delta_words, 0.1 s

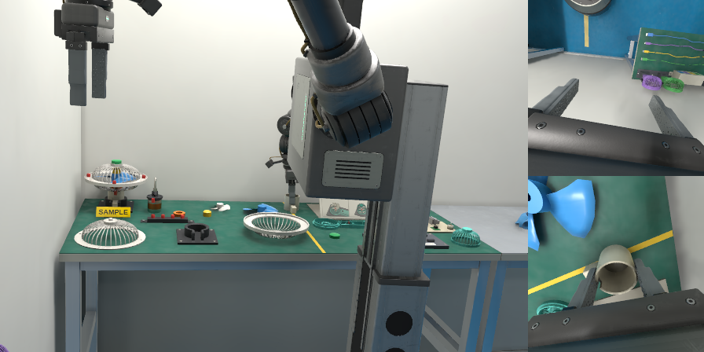R 143 526 1977, 9 100 0, 0 0 100, 55. L -248 76 798, 0 100 0, 6 0 -100, 110. Base. Camera 1368, 2 22 98, 100 -7 0

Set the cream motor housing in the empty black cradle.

R right 0 tipaway 0 close 10 L right 0 B500500500
